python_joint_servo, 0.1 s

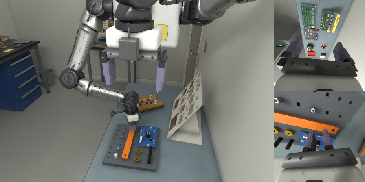R joints 22 24 -95 106 20 -80 -28, 175 -44 92, 0 0 -100, -87 -49 0, 23. L joints 110 19 -107 75 -69 85 -128, 609 89 606, 0 0 -100, 0 100 0, 94. Torso joints 749. Base. Camera 948 179 779, -84 -21 -50, -24 97 0
right.servo_j([0.391, 0.424, -1.663, 1.846, 0.356, -1.401, -0.491])
right.gripper.move(0.023)
left.servo_j([1.923, 0.330, -1.874, 1.301, -1.201, 1.490, -2.235])
left.gripper.move(0.094)
torso.move(0.749)
base.move(0.000, 0.000, 0.000)

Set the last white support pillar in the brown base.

right.servo_j([0.460, 0.442, -1.612, 1.793, 0.448, -1.361, -0.566])
left.servo_j([1.923, 0.329, -1.873, 1.300, -1.201, 1.491, -2.236])
